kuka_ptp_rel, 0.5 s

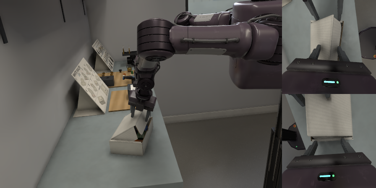R joints 92 38 -124 83 -37 22 51, 535 -141 936, 1 45 -89, 100 -1 1, 80. L joints 98 17 -119 96 -45 -7 74, 510 -25 985, 26 -26 -93, -96 3 -27, 56. Torso joints 848. Base. Camera 267 874 1476, 23 -90 -38, -97 -21 -8

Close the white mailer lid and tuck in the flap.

R: PTP_REL {A1 0.03, A2 0.06, A3 0.00, A4 0.10, A5 -0.01, A6 -0.05, A7 0.01}
R: GRIP(79.8)
L: PTP_REL {A1 -1.87, A2 -0.01, A3 -1.26, A4 0.79, A5 2.43, A6 -5.07, A7 -0.65}
L: GRIP(54.1)
